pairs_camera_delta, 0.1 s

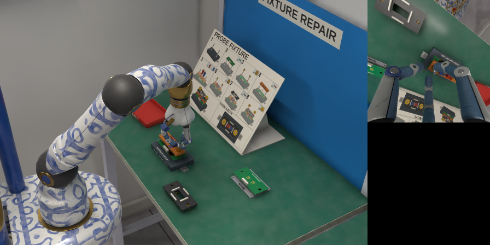R -13 63 1624, -1 81 59, -51 -51 69, 25, tips 0 -21 145, 17 10 145, -18 10 145. Base. Camera 1131, 0 -80 -60

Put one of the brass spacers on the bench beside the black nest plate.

position x=-2 y=-11 z=+25 rotation rx=+0.6 ry=+0.4 rz=+0.2 grip=-11 thumb thumb_x=+0 thumb_y=+0 thumb_z=+1 index index_x=+0 index_y=+0 index_z=+1 middle middle_x=+0 middle_y=+0 middle_z=+1 | base forward=+0 left=+0 turn_left=+0.0
